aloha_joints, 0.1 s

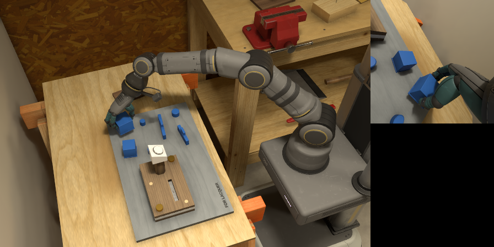R joints 35 42 6 60 24 51 -58, 597 -249 817, 2 -9 -100, 97 24 0, 44, tips 13 9 104, 20 65 105, 6 66 105. Torso joints 343. Base. Camera 655 597 1776, -19 -61 -77, -95 33 -2
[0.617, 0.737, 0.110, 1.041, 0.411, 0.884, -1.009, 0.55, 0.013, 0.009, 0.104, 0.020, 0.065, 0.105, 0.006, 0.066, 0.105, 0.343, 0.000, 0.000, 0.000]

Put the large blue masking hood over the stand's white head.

[0.555, 0.595, 0.076, 1.085, 0.370, 0.938, -0.870, 0.36, 0.014, 0.021, 0.103, 0.019, 0.059, 0.104, 0.005, 0.060, 0.104, 0.343, 0.000, 0.000, 0.000]
